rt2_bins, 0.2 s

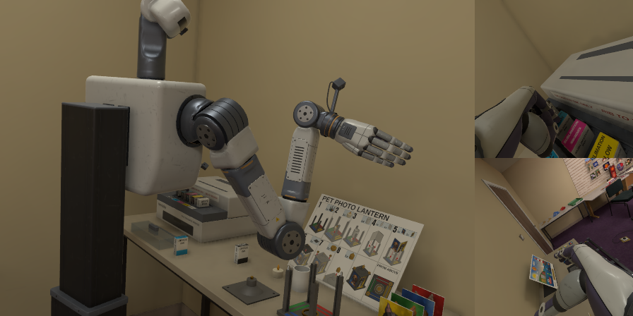R 364 -526 524, 66 -66 -36, -71 -71 0, 96, tips 15 -12 123, 21 106 124, 4 106 125, -13 107 122, -28 104 102. L 711 500 169, 30 16 -94, -68 -65 -33, 0, tips 21 -44 81, 17 -51 126, 6 -43 74, -10 -40 66, -22 -39 60. Base. Camera -704 -888 632, 78 61 -15, 63 -78 7

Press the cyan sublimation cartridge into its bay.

0 131 130 129 127 129 128 0 128 128 128 128 128 128 128 128 128 128 128 128 128 128 128 128 128 127 128 128 128 255 128 128 128 128 129 128 128 128 128 128 128 128 128 128 128 128 128 128
